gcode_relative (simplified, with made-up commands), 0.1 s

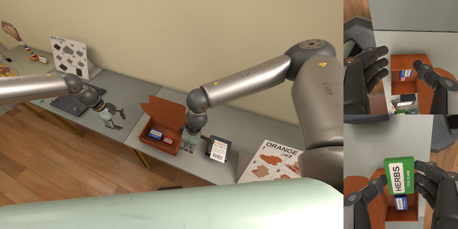R 373 -115 164, 4 -2 -100, -88 48 -5, 43, tips 0 -31 144, 23 29 146, 0 30 146, -23 30 146. L 532 257 153, 0 -30 -96, 88 -45 14, 43, tips 0 31 145, 23 -30 147, 0 -30 147, -23 -30 147. Base. Head -5 54. Camera 128 -4 761, 58 -5 -81, -8 -100 0

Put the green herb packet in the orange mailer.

T1 G91 G1 X14.6 Y21.7 Z-5.6 A0.0 B0.0 C0.0 S28.7
T2 G91 G1 X0.0 Y0.0 Z0.0 A0.0 B0.0 C0.0 S44.0
